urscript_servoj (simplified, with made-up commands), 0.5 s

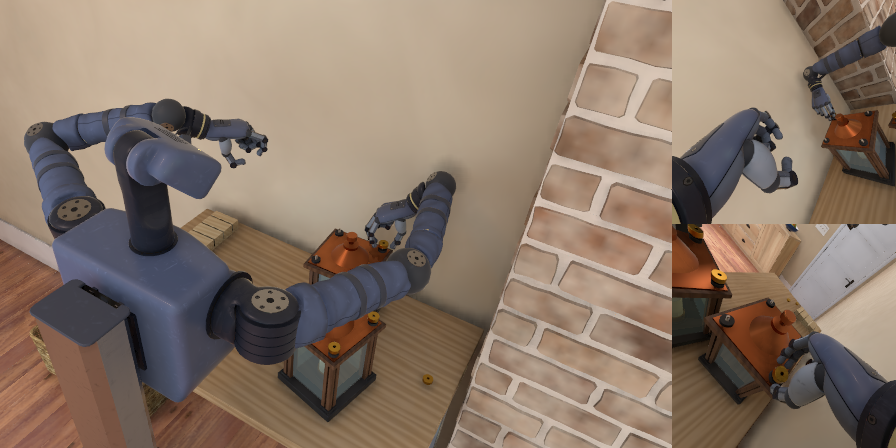R joints 82 26 -70 42 113 -99 -93, 622 -200 1077, -2 5 -100, -37 93 5, 33, tips 15 23 124, 24 71 125, 6 71 125, -10 40 66, -21 40 59. L joints 98 66 -73 128 83 -46 27, 479 115 1282, 33 -34 -88, -62 63 -47, 18, tips 17 -24 106, 17 -70 108, 6 -44 74, -10 -40 66, -21 -39 60. Torso joints 781. Base. Camera -450 -606 1994, 71 36 -61, 51 -86 7
right: servoj([1.4269, 0.4558, -1.2215, 0.7276, 1.9701, -1.7311, -1.6214])
right: rq_move(168)
right: set_thumb([0.015, 0.023, 0.124])
right: set_index([0.024, 0.071, 0.125])
right: set_middle([0.006, 0.071, 0.125])
right: set_ring([-0.010, 0.040, 0.066])
right: set_little([-0.021, 0.040, 0.059])
left: servoj([1.7080, 1.1464, -1.2713, 2.2305, 1.4469, -0.8001, 0.4704])
left: rq_move(207)
left: set_thumb([0.017, -0.024, 0.106])
left: set_index([0.017, -0.070, 0.108])
left: set_middle([0.006, -0.044, 0.074])
left: set_ring([-0.010, -0.040, 0.066])
left: set_little([-0.021, -0.039, 0.060])
set_torso([0.781])
set_base([0.000, 0.000, 0.0000])

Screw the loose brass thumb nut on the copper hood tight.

right: servoj([1.4084, 0.5009, -1.2069, 0.8061, 1.9705, -1.6697, -1.5273])
right: rq_move(205)
right: set_thumb([0.015, 0.030, 0.124])
right: set_index([0.024, 0.064, 0.125])
right: set_middle([0.006, 0.063, 0.125])
left: servoj([1.7085, 1.1460, -1.2711, 2.2310, 1.4463, -0.8008, 0.4717])
left: set_thumb([0.017, -0.023, 0.106])
left: set_index([0.017, -0.071, 0.108])
left: set_middle([0.007, -0.043, 0.074])
left: set_little([-0.021, -0.039, 0.059])
